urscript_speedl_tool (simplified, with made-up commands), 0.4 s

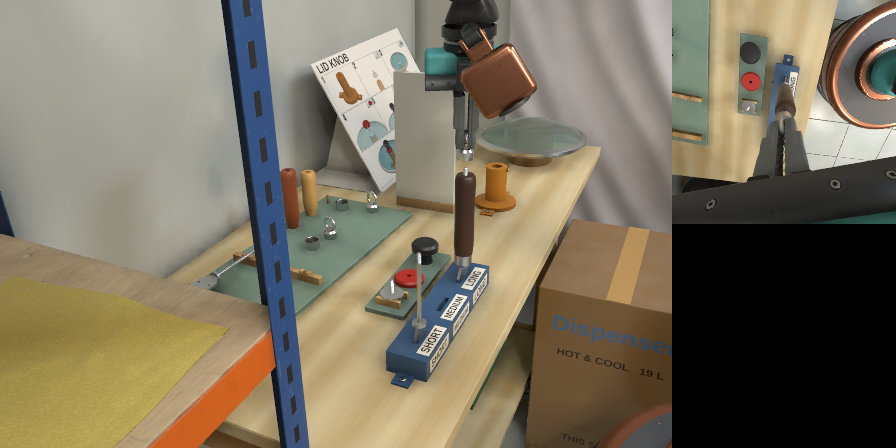R 160 295 848, 0 100 0, 99 0 -12, 4. Camera 545, -3 44 90, 100 6 0

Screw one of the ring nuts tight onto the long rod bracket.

speedl(in_tool([-0.001, -0.002, 0.011, 0.00, 0.00, 0.00]), a=5)
rq_move(254)
